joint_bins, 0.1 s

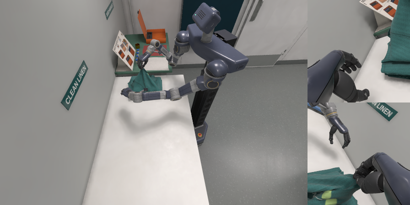R joints 90 36 -55 126 68 -85 -17, 413 -294 253, 32 13 -94, 87 36 34, 0, tips 15 53 119, 22 55 125, 3 56 125, -13 51 122, -28 53 110. L joints -32 51 34 59 27 -78 -66, 604 -100 162, 13 -35 -93, -32 87 -38, 56, tips 15 -11 124, 21 -82 125, 4 -82 125, -13 -82 121, -28 -85 109. Torso joints 605. Base. Camera 626 716 1030, -17 -60 -78, -94 34 -5

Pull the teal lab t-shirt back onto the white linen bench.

128 127 128 128 128 128 127 0 128 128 128 128 128 128 128 128 128 128 128 128 128 128 128 127 128 127 127 126 128 129 149 128 128 128 128 128 128 128 128 128 128 128 128 128 128 128 128 128 128 128
